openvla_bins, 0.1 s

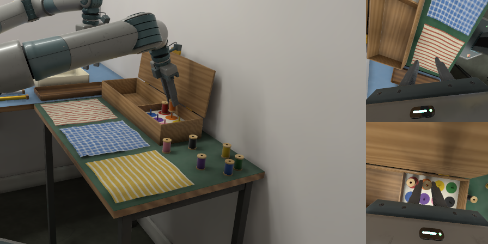R -40 -82 1599, 21 83 52, 52 35 -77, 29. L -374 -232 1655, -8 93 37, -47 29 -83, 54. Base. Camera 1382, 8 -93 -37

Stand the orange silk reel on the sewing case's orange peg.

128 130 129 128 128 128 52 128 128 128 128 128 128 108 128 128 128
